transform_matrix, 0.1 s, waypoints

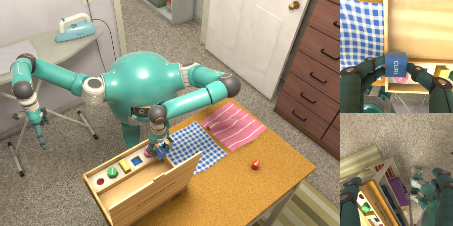R 261 -460 175, 10 1 -99, -99 -7 -10, 126, tips 0 -75 146, 12 74 147, -12 74 147. L 417 11 115, 0 1 -100, 38 -93 -1, 34, tips 0 25 145, 12 -26 146, -12 -26 146. Base. Camera 1115 -101 1136, -65 15 -74, 22 98 0
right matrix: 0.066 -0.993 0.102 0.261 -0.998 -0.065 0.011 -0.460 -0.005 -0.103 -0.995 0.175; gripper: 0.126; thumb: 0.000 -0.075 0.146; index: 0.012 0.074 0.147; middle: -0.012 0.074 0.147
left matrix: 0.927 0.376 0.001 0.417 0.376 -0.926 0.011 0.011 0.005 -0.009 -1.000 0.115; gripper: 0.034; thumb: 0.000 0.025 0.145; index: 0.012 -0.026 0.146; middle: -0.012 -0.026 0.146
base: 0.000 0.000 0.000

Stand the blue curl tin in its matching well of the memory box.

right matrix: 0.066 -0.992 0.103 0.261 -0.998 -0.065 0.013 -0.460 -0.006 -0.104 -0.995 0.175
left matrix: 0.919 0.394 0.016 0.398 0.394 -0.919 0.002 -0.037 0.015 0.005 -1.000 0.113; gripper: 0.019; thumb: 0.000 0.013 0.141; index: 0.012 -0.017 0.145; middle: -0.012 -0.016 0.144
